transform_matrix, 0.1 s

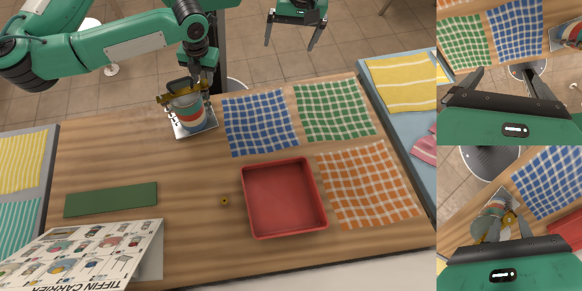R 376 -49 237, 0 1 -100, 42 91 0, 38. L 376 208 331, 0 -1 -100, -36 -93 1, 110. Base. Camera 816 -29 763, -36 -1 -93, 14 99 -6
right matrix: -0.905 0.425 -0.005 0.376 0.425 0.905 0.007 -0.049 0.007 0.004 -1.000 0.237; gripper: 0.038
left matrix: 0.935 -0.356 -0.003 0.376 -0.356 -0.935 -0.008 0.208 0.000 0.009 -1.000 0.331; gripper: 0.110
base: 0.000 0.000 0.000

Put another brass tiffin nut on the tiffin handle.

right matrix: -0.905 0.425 -0.005 0.377 0.425 0.905 0.007 -0.048 0.008 0.004 -1.000 0.271
left matrix: 0.935 -0.356 -0.003 0.376 -0.356 -0.935 -0.008 0.207 0.000 0.009 -1.000 0.331
